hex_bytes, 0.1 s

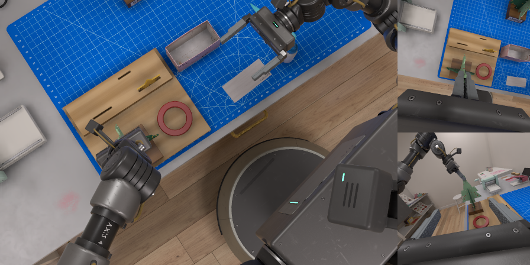R 91 1149 324, -78 7 -62, -61 15 78, 110. L -185 1142 122, -20 93 30, 83 0 56, 4. Base. Camera 1415, -1 99 12, 100 1 0

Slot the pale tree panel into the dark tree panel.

8008008008008008000007D67FA86A800800800FFA800800800
